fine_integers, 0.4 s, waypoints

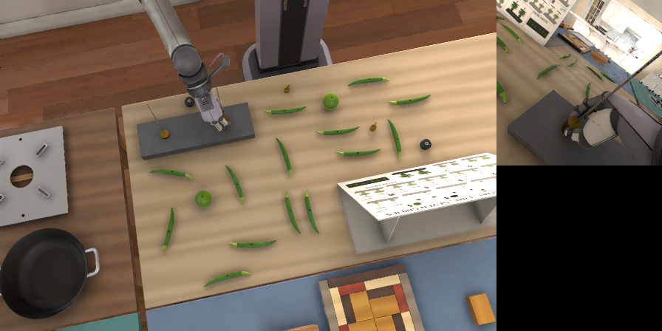R 420 -325 54, 0 27 -96, 100 1 1, 16, tips 12 23 104, 20 51 105, 4 52 105, -8 36 47. Base. Camera 902 -316 1109, -31 3 -95, 19 98 -3
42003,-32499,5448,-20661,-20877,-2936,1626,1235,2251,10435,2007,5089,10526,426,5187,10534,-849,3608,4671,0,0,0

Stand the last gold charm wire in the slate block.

42018,-32496,4503,-20673,-20877,-2944,125,1635,4551,9635,1807,3889,10026,426,3987,9934,-847,3611,4663,15,21,1
